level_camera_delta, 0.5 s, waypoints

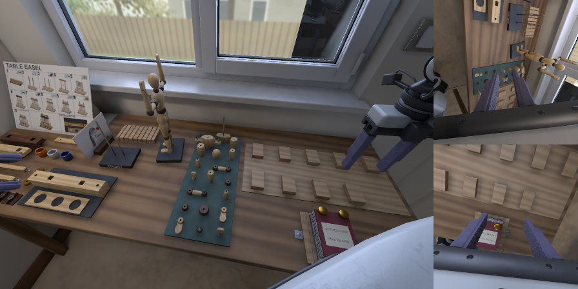R 389 372 302, -1 100 -1, 100 1 -9, 80. L -313 218 163, 25 77 59, -15 -57 81, 30. Base. Camera 568, 0 70 71, 100 0 0

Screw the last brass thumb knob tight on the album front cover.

R507496506501461499500 L500500500 B500500500
